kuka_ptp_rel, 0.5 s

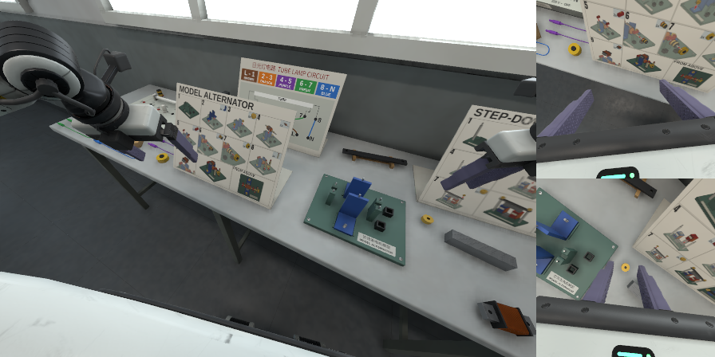R joints 118 66 -112 102 -89 79 22, 510 -372 170, 27 -3 -96, 22 -97 9, 46. L joints 90 79 -73 130 -101 91 60, 429 342 193, 41 7 -91, 18 -98 0, 128. Torso joints 327. Base. Head 12 48. Camera 146 16 494, 65 14 -75, 21 -98 0

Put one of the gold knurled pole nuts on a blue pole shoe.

R: PTP_REL {A1 -12.82, A2 -7.40, A3 -5.02, A4 -16.44, A5 7.26, A6 -4.76, A7 -14.48}
L: PTP_REL {A1 0.04, A2 0.03, A3 0.03, A4 0.12, A5 0.02, A6 0.05, A7 0.08}
